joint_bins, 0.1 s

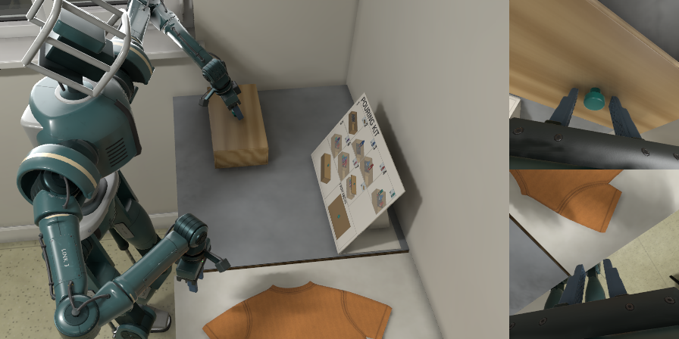R joints 58 62 -65 125 -104 94 66, 362 -247 168, 0 1 -100, -13 -99 -1, 30. L joints 54 100 -88 121 52 -50 74, 322 491 101, 30 21 -93, -56 83 1, 50. Torso joints 460. Base. Camera 629 -1031 1421, -11 69 -72, 99 17 1

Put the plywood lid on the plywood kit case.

128 128 128 128 128 128 128 69 130 131 132 131 136 124 123 116 128 128 128 128
